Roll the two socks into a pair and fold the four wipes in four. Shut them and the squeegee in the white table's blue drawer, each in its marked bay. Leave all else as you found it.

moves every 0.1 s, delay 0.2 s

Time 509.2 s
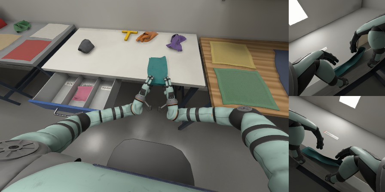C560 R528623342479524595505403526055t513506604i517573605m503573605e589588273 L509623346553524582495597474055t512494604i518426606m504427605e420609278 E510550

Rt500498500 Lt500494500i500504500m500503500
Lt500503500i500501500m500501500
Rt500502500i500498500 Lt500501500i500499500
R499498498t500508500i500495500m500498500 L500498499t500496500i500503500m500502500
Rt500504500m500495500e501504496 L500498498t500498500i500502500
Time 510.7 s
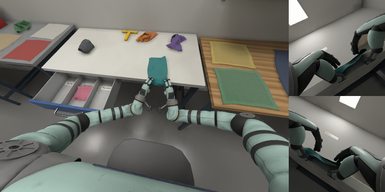C560 R528622341479524595505403526031t513518604i517561605m504562605e591593268 L508622345552524582495597474028t513481605i518441606m504441605e420609277 E510550

R500497498t500504500i500496500m500495500 L500496498t500495500m500504500
R500497498t500504500i500496500m500495500 L500496498t500495500i500505500m500505500
R500496499t500504500i500496500m500495500 Lt500495500
R500496499t500504500i500496500m500495500 L499497499t500495500i500506500m500505500
R500496498t500504500i500496500m500495500 L499496499t500495500
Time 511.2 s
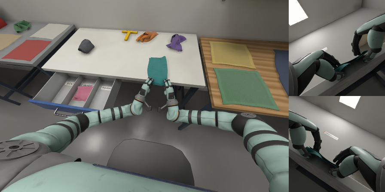C560 R528621341479524595505403526019t513523605i518555605m504555605e592592268 L508621344553524582495597474014t513475605i518448606m504448605e419609277 E510550

Rt500504500i500496500m500495500 L500496499t500493498i499506498m500503499
R500497499t499504500i500496500m500494500 Lt501486495i499511496m500506497
Rt499505500i500496500m500494500 Lt502483493i499513495m500507497
Rt500505500i500495500m500494499 L500498499
Rt500505500i500495500m500493499
